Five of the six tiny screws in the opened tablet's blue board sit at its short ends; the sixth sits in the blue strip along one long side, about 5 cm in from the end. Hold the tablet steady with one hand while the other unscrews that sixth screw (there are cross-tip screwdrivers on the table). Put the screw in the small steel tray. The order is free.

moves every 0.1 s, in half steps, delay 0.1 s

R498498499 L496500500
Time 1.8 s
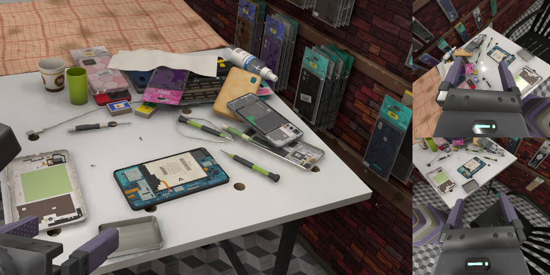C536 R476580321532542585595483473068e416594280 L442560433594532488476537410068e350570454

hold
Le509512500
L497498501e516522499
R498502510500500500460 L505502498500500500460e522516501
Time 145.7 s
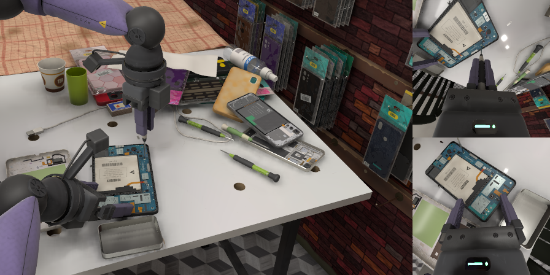C536 R470637390546558567582500443067e451610303 L481622418500600500553500585009e425566424

L496498500500602500500
L496500500500604500500
L495500497500604500500
L495498497500604500500
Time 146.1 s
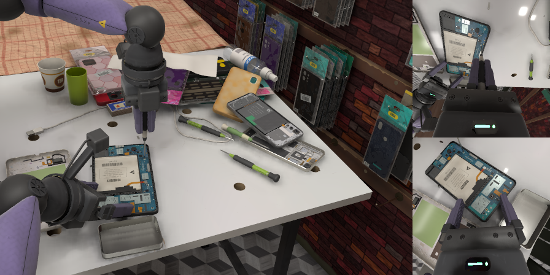C536 R470637390546559567582500443067e451610303 L480622418500600500597500524009e425567425

R498514499 L496498500500606500500
L496500500500606500500
L496500500500606500500
L497500503500604500500
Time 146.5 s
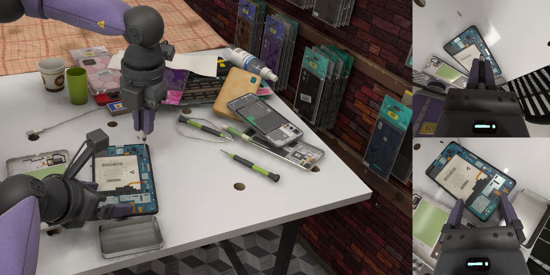C536 R470637390546558567582500443067e451610303 L480622418500600500585500447009e425569426

L497500503500604500500
L496500500500606500500
L496498498498606499500
L497498501498606499500e503504497
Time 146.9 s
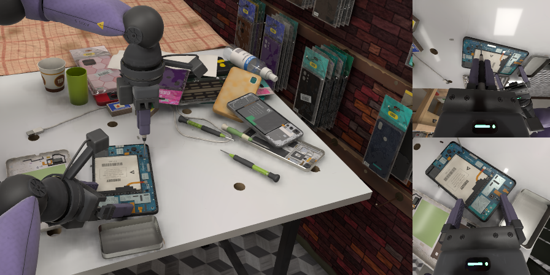C536 R470637390546558567582500443067e451610303 L480622418500600500521500402009e425570427

L497500501500604500500
L497500501500604500500
L497500501500606500500
L497498501500606500500
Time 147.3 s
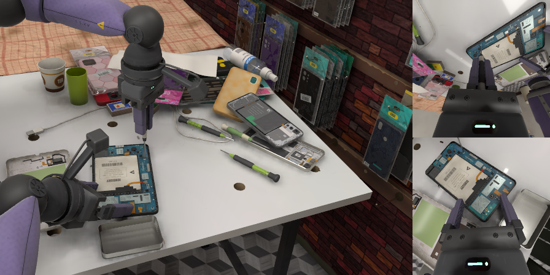C536 R470637390546558567582500443067e450610303 L480622418500600500444500417009e425570427

L497500501500604500500
L497500501500604500500
L497500501500606500500
L498500499500606500500
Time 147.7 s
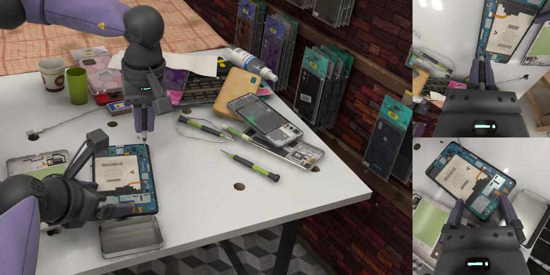C536 R470637390546558567582500443067e450610303 L480622419500600500402500482009e425572428

L498500499500606500500
L496500498500598500500
L496500498500560500500
L497500501500520500500
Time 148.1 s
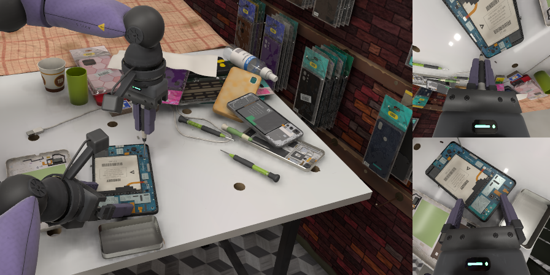C536 R470637390546558567582500443067e450610303 L480622419500600500415500553009e425573428

hold
L497500501500500500500
hold
hold
L496502498
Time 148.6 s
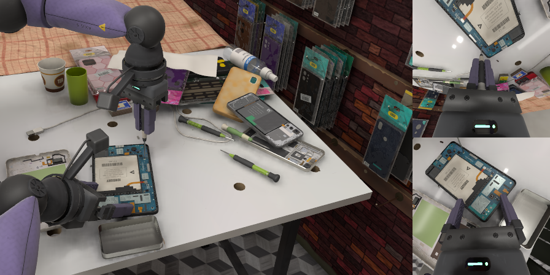C536 R470637390546558567582500443067e450610303 L480622419500600500417500556009e425573427

hold
L496504498
L497504497
L498502499
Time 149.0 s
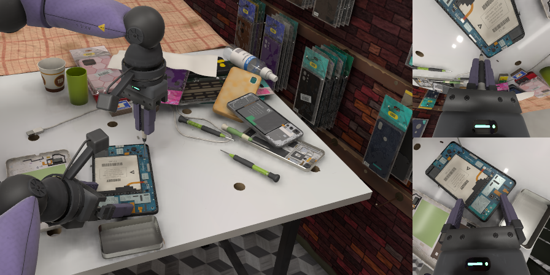C536 R470637390546558567582500443067e450610303 L480622419500600500417500556009e425573427

L497502503
L496504500
L495504497
L496502498
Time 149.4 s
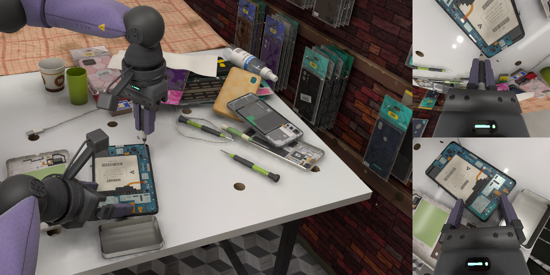C536 R470637390546558567582500443067e450610303 L480622419500600500417500556009e425573427

L500502500
L497504501
L493504501
L494502499
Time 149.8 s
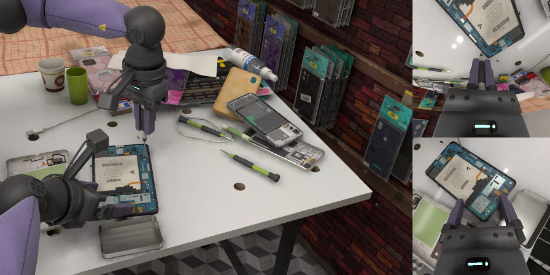C536 R470637390546558567582500443067e450610303 L480622419500600500417500556009e425573427

L496502498
hold
R498512499
hold
hold
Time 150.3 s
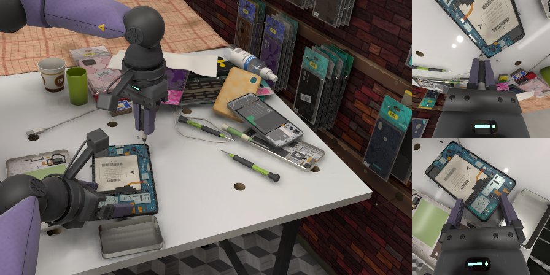C536 R470637390546559567582500443067e450610303 L480622419500600500417500556009e425573427

L498504499
L499504497
L497502501
R498514499 L495502502
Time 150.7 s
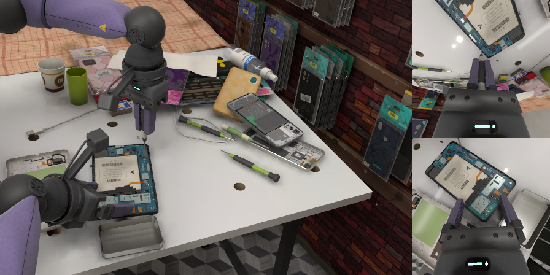C536 R470637390546559567582500443067e450609303 L481622419500600500417499556009e425573427

L494504499
L497504497
L498502499
L497502501
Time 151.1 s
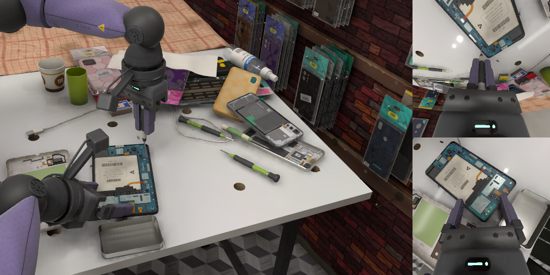C536 R470637390546558567582500443067e450610303 L480622419500600501417500556009e425573427

L496504500
L493504497
L495502497
L497504501
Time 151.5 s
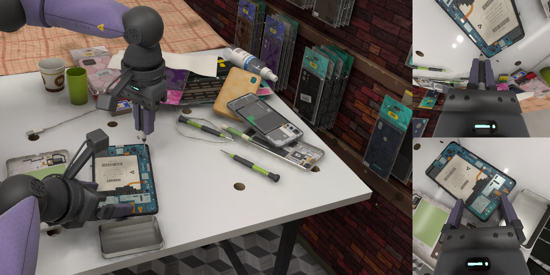C536 R470637390546558567582500443067e450610303 L480622419501600501417500556009e425573428

hold
hold
L498502499
L499502502
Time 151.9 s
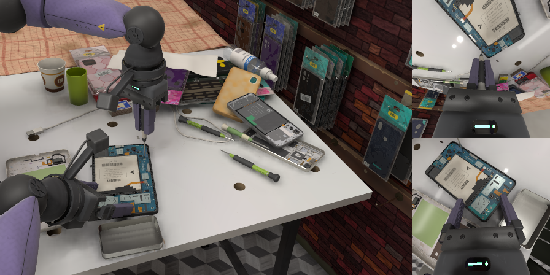C536 R470637390546558567582500443067e450610303 L480622419500600500417500556009e425573427

L496504500
L492504498
L496502498
L499502497
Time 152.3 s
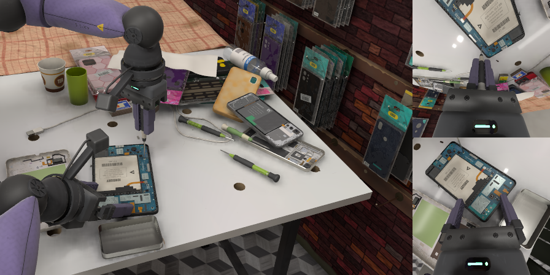C536 R470637390546558567582500443067e450610303 L480622419501600500417500556009e424573428

L498502499
L495502502
L496502500
L497502497
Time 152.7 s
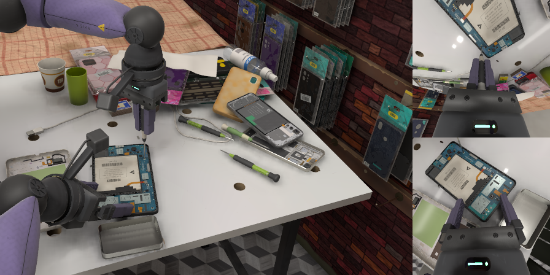C536 R470637390546558567582500443067e450610303 L480622419500600500417500556009e425573428

hold
L496502498
hold
hold
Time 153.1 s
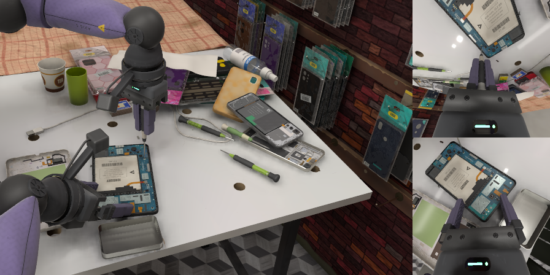C536 R470637390546558567582500443067e450610303 L480622419500600501417500556009e425573427

L496504500500456500500
L496504500500412500500
L496504500498396499500e503496497
L496504500498394499500
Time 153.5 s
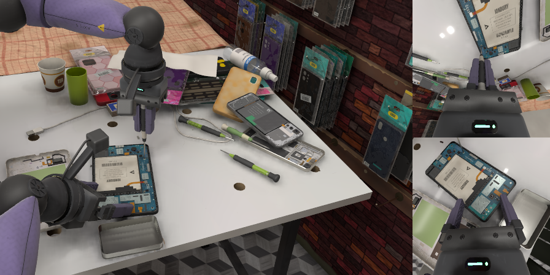C536 R470637390546558567582500443067e450610303 L480622419500600500402500517009e425573428

L496504500500394500500
L496504498500394500500
L496504498500392500500
L496504498500392500500
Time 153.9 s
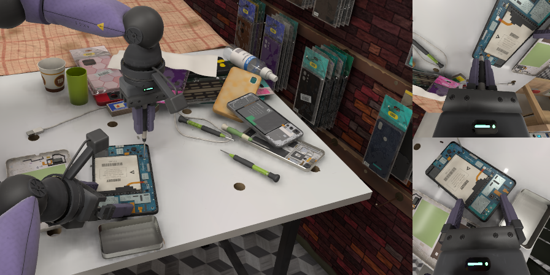C536 R470637390546558567582500443067e450610303 L480622419500600500419500442009e425571428

L496504498500394500500
L496504498500394500500
L496504498500394500500
L496504498500394500500
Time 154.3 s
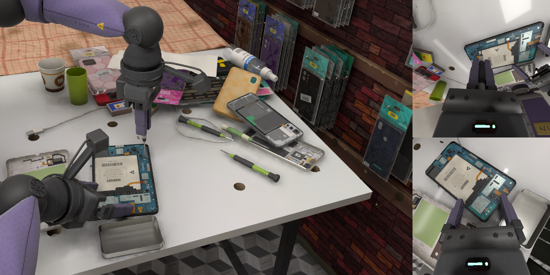C536 R470637390546558567582500443067e450610303 L480622418500600500486500401009e425571427

L496504498500394500500e500494496
L496504498500394500500
L496504498500394500500
L498504499500394500500
